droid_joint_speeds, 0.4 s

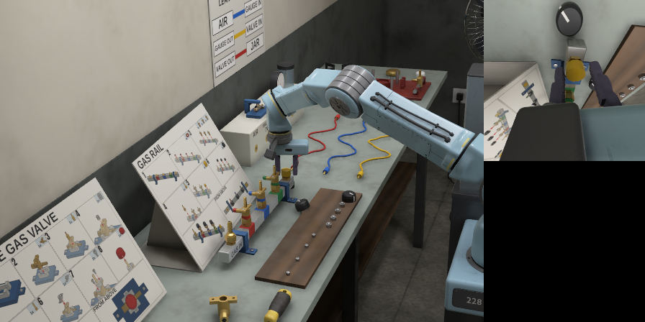R joints 99 63 -32 60 11 75 12, -198 -619 72, 1 -1 -100, -29 96 -1, 35. Torso joints 531. Base. Camera 1588 69 925, -84 -38 -39, -39 92 -5

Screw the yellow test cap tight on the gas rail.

[0.17, -0.16, 0.51, 0.18, -0.43, -0.24, -1.72, 0.52, 0.000, 0.000, 0.000, 0.000]
